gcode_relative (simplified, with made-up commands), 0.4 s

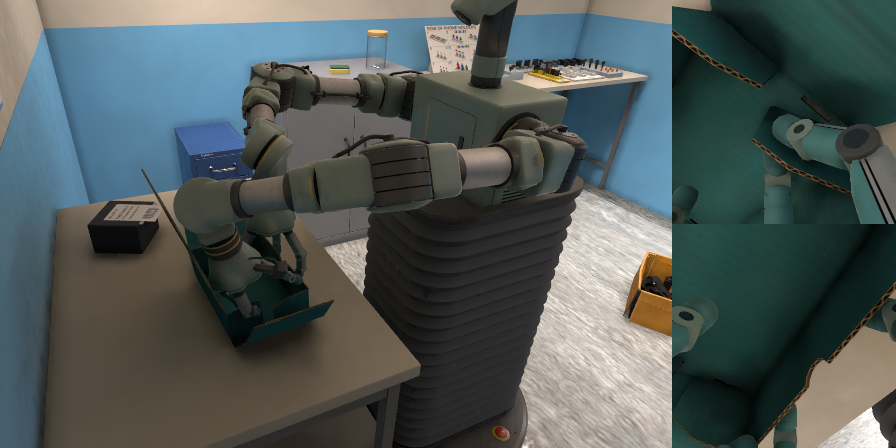R 500 17 65, -1 0 -100, -100 -9 0, 95, tips 0 -54 147, 49 29 147, -48 29 147. L 568 120 51, -28 -3 -96, 28 95 -11, 55, tips 0 1 144, 82 -47 142, -8 -10 141. Base. Camera 726 757 602, -38 -78 -50, -91 42 3

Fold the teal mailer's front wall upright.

T1 G91 G1 X-23.6 Y-3.8 Z-2.1 A-0.1 B0.2 C-0.2 S89.7
T1 M100 (index) -0.1 -0.7 0.0
T1 M100 (middle) 0.9 -1.7 -0.9
T2 G91 G1 X0.0 Y0.0 Z0.0 A0.0 B0.0 C0.0 S60.2
